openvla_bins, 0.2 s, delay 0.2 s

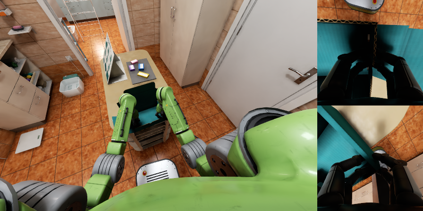R 33 79 767, 0 55 84, 96 23 -15, 9, tips 18 -13 142, 18 12 143, -18 14 143, -18 -8 141. L -186 122 771, -8 57 82, -91 29 -29, 0, tips 19 9 144, 18 -4 142, -18 -6 143, -18 7 143. Base. Head -14 57. Camera 1599, 0 -54 -84

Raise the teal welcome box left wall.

128 128 128 128 128 128 0 128 128 128 128 128 129 128 128 129 128 128 128 128 128 128 128 128 128 0 128 134 131 128 120 131 128 120 132 128 137 132 128 128 128 128 128
